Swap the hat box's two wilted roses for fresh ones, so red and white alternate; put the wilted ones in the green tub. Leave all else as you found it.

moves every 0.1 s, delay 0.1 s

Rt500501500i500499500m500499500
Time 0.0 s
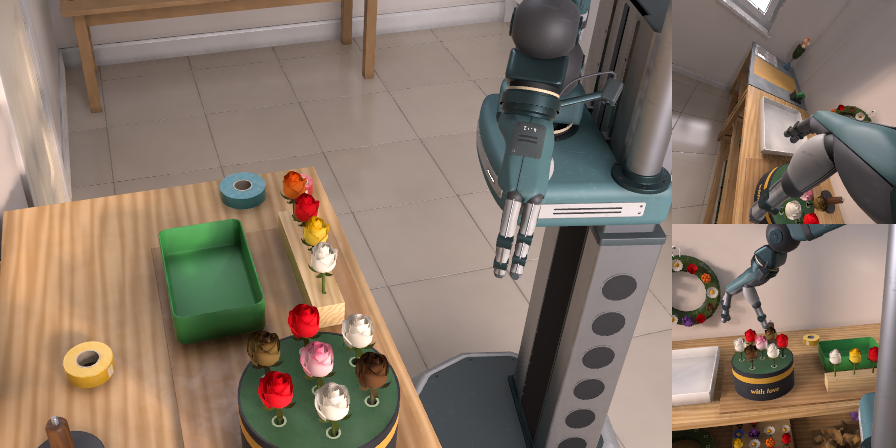C538 R555652436501600500470500404096t515488623i521606624m504606625e584575546

R488504498498502501500t500512501i500488501m500488500
R470512494494506502500t500511501i500486501
R457516492492508503500t500514501i500487501m500488500
R452515492491509504500t500513500i500488500m500488500
R452514492491508504500t500512500i500489500m500488500
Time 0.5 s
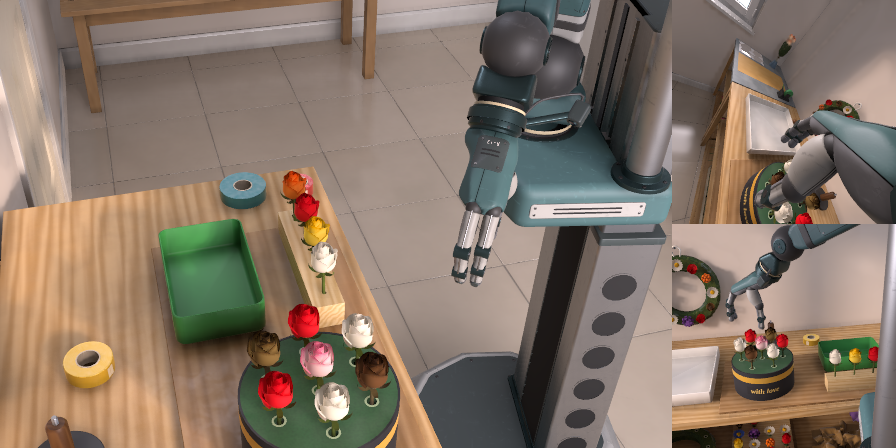C538 R540657432497599490461489409071t515504625i521588626m504591625e581576542

R452516493491508505500t500510500i500491500m500488500
R456523492491507505500t500509500i500497500m500497500
R462531490492505505500t500503500i500498500m500496500
R472530491494503504500t500508499i500493499m500496499
R484523494497502502500t501518497i500486498m500491499
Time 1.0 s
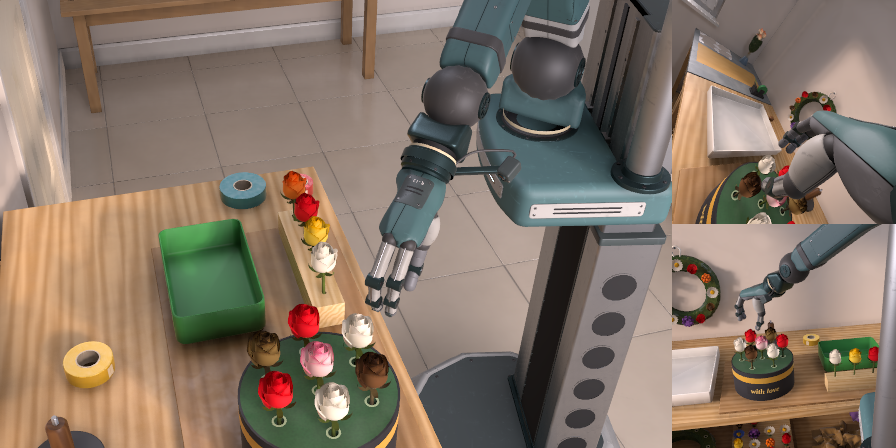C538 R519670427487596477453474416048t515516624i521579625m504580625e573580531

R493514498t500498500i500501500m500499500
R497506500m500502501
R499503500
Rm500502500
R500500500
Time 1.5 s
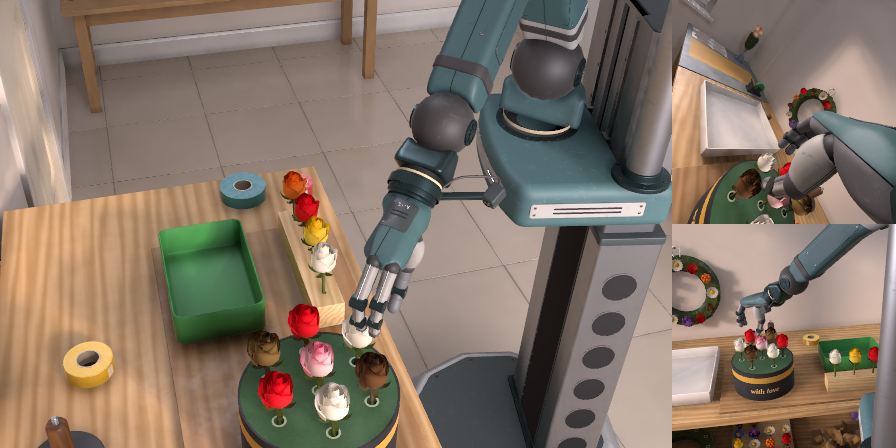C538 R517674426487596476452473416050t515514624i521579625m504579625e571582528

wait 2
R500500500
R500501500e498496497
Re497492494
Re496489493
R500500501e496489493
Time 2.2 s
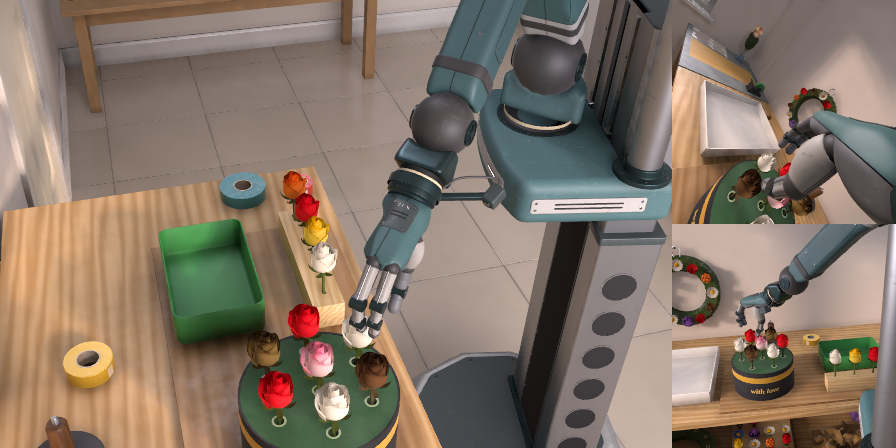C538 R517674426486596476452472416050t515514624i521579625m504579625e570579526

Re497491494
R500499500
R500500500
hold
hold
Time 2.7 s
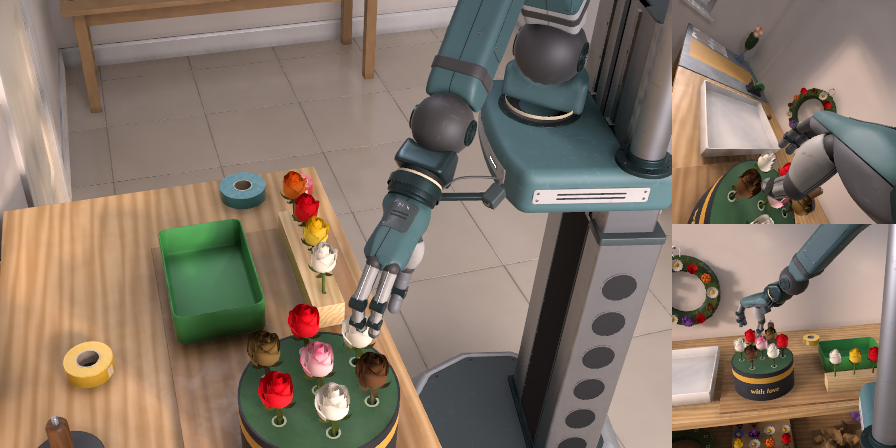C538 R517674426487596476452473416050t515514624i521579625m504579625e569577524

R498516500
R496533499
R495537497
R496532496
R497528496
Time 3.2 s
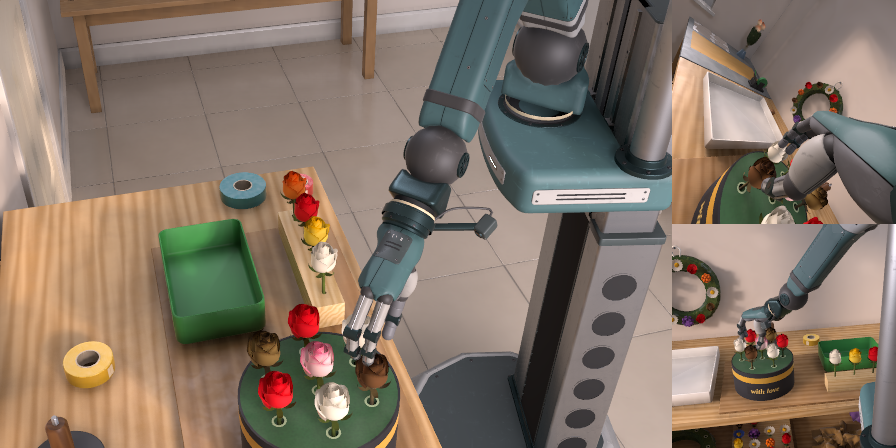C538 R516688425486596476452473417050t515514624i521579625m504579625e564582516

R497523496
R498514497
hold
hold
R500499501500500500500t500506500i500495500m500495500
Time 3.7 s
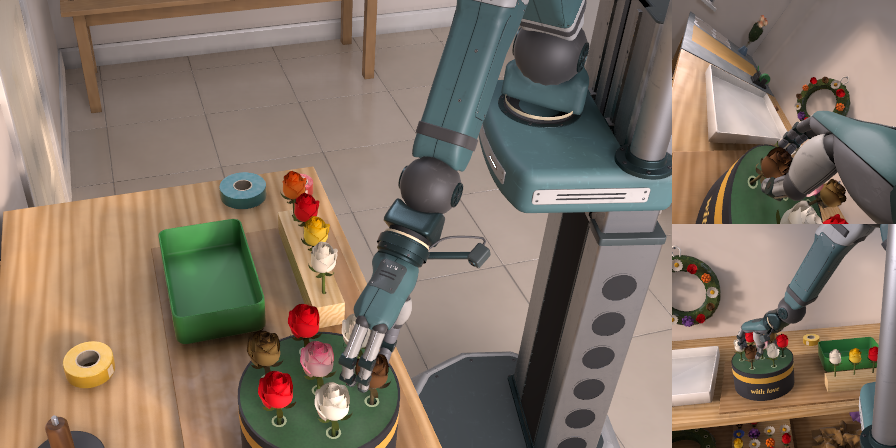C538 R515695424486596476452473417050t515514624i521579625m504579625e561586512

hold
Ri500495500m500495500
R500500500t500504500i500495500m500495500
Rt500499500i500495500m500495500
Ri500499500m500495500
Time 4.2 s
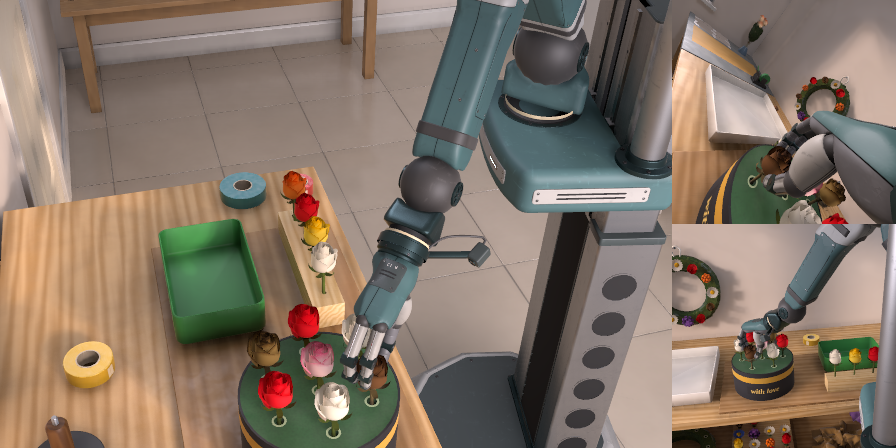C538 R515695424486596476452473417038t515519625i521573626m504571625e561586512

Rm500495500
Rm500495500
Rt500502500i500498500m500500499
Rt500506499i500496499m500500499
hold
Rm500499500
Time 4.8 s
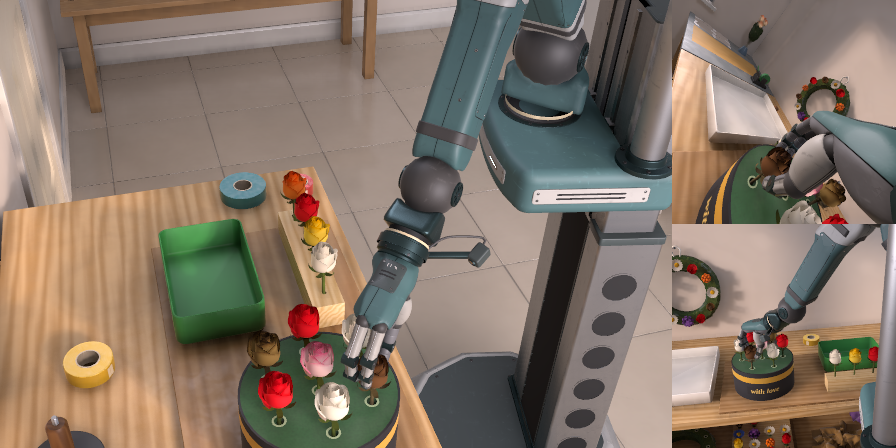C538 R515695424486596476452473417037t515518624i521571625m504569625e561586512

hold
Rm500498500
hold
R500497500
R500486500
R500473500
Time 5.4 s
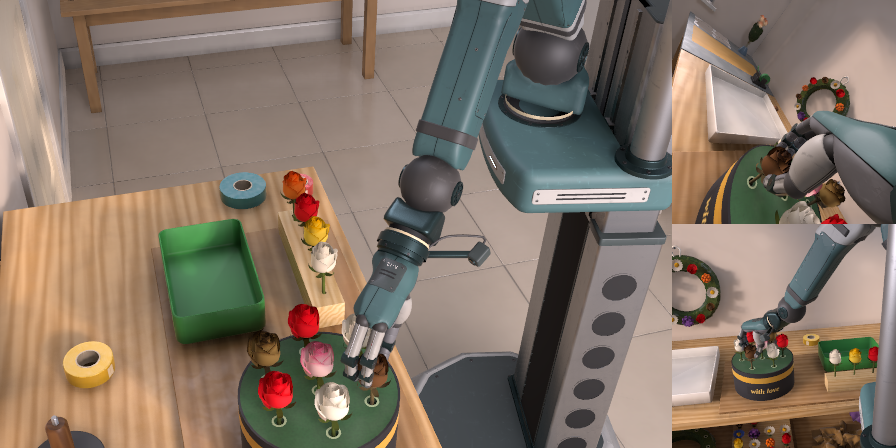C538 R515693423486596476452473417036t515519624i521571625m504568625e562585513

R500460501
R499453502
R495449505500502500500
R490450511500504499500
R482457521500506498500
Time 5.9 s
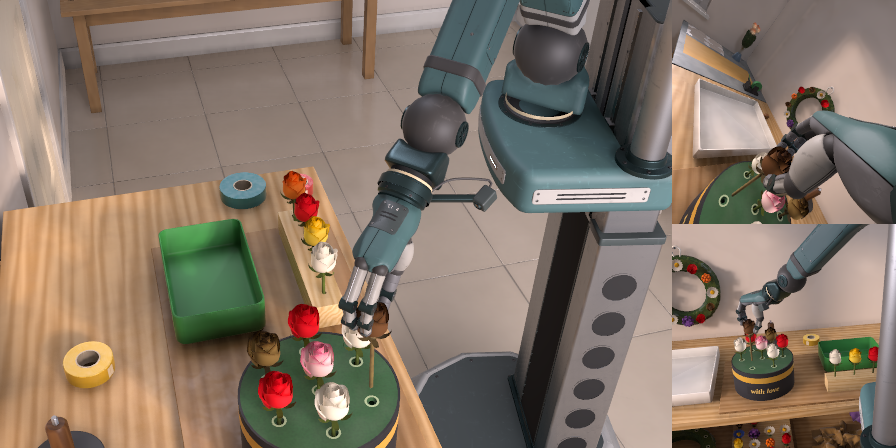C538 R513668426486596476450473418036t515519624i521571625m504568625e569576526

R475465529500509497500
R469477535499512496500
R465487539499513496500
R463496541500513496500
R462502542500514496500
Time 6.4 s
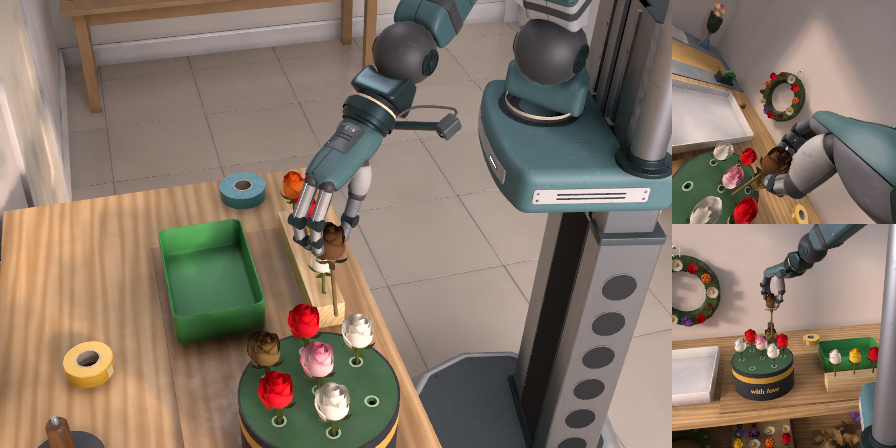C538 R497657445488597478432476431036t515519624i521571625m504568625e571572538

R462507542499514497500
R463511542499514497500
R463514542499514497500
R463516542499514497500
R464520541499513497500
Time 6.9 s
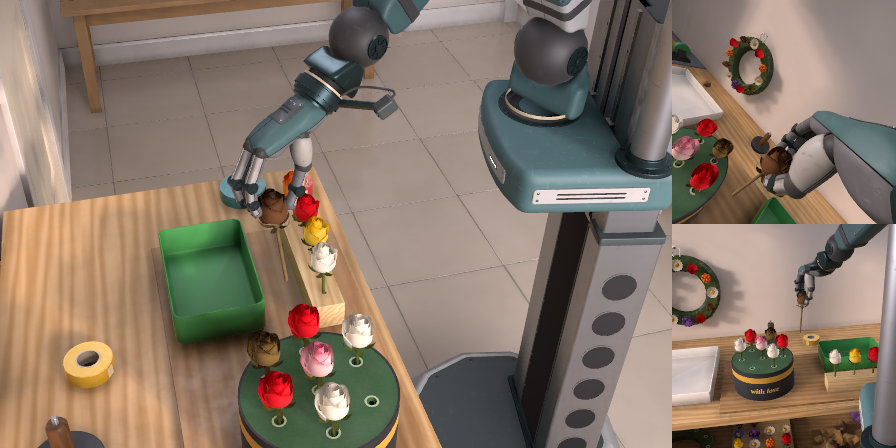C538 R478663466489597478415480451036t515519624i521571625m504568625e566572541

R465523540499513497500
R466526539499513497500
R468528538499512497500
R471533535499511498500
R475535531499509499500
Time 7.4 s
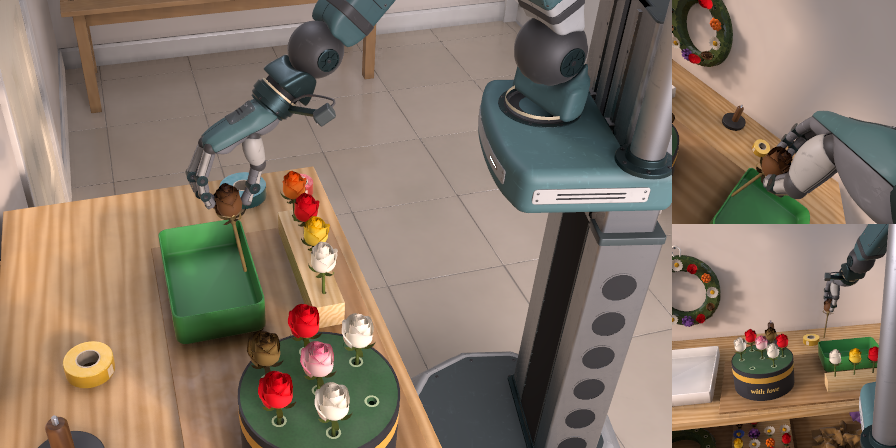C538 R462678486490597478405484472036t515519624i521571625m504568625e554576540

R483528521499506499500
R491518510500503500500
R497510504500501500500
R499505502
hold
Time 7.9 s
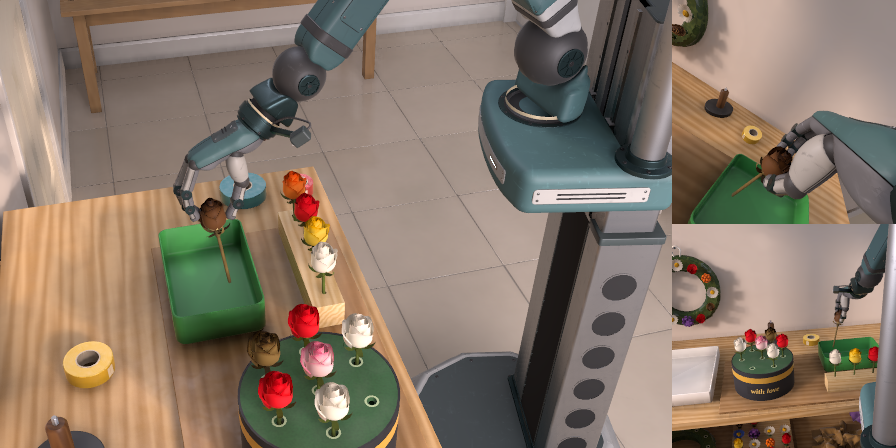C538 R457687491490597478404485478036t515519624i521571625m504568625e547580539

R500500501
hold
hold
R500515499
R500530499
R500537498
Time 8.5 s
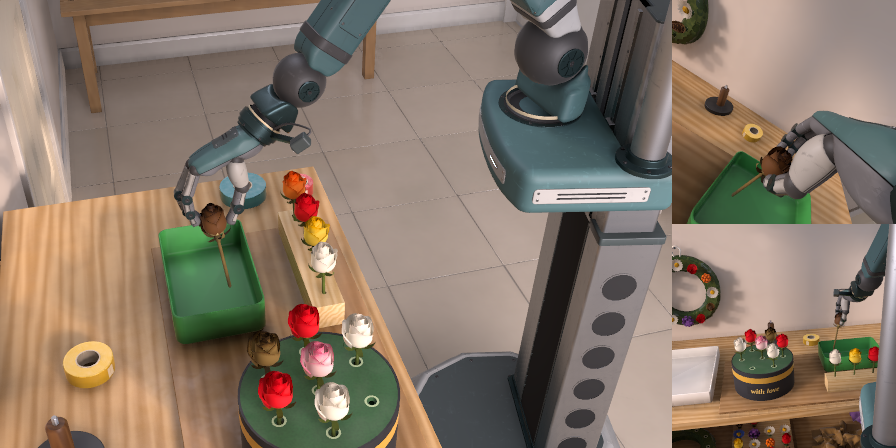C538 R457693491490597478404485478036t515519624i521571625m504568625e543583537

R501534498
R501525499
R500516501
R497509508501501499500
R494506515501502498500
